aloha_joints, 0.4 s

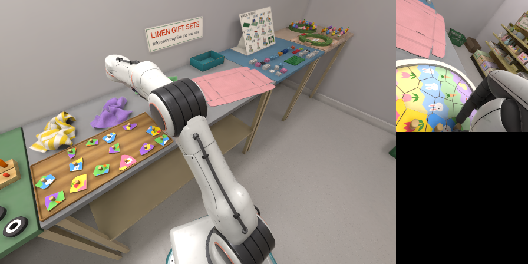R joints -20 37 69 -75 127 87, 640 79 42, -2 -6 -100, -34 -94 6, 3, tips 21 49 177, 23 84 178, 9 63 89, -14 60 80, -31 60 72. Torso joints 357. Base. Camera 17 132 583, 64 -21 -74, -31 -95 0
[-0.356, 0.643, 1.199, -1.318, 2.213, 1.516, 0.02, 0.021, 0.049, 0.177, 0.023, 0.084, 0.178, 0.009, 0.063, 0.089, -0.014, 0.060, 0.080, -0.031, 0.060, 0.072, 0.357, 0.000, 0.000, 0.000]

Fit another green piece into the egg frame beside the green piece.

[-0.357, 0.636, 1.178, -1.345, 2.252, 1.478, 0.05, 0.022, 0.047, 0.177, 0.022, 0.086, 0.178, 0.009, 0.062, 0.098, -0.014, 0.059, 0.087, -0.031, 0.057, 0.078, 0.357, 0.000, 0.000, 0.000]
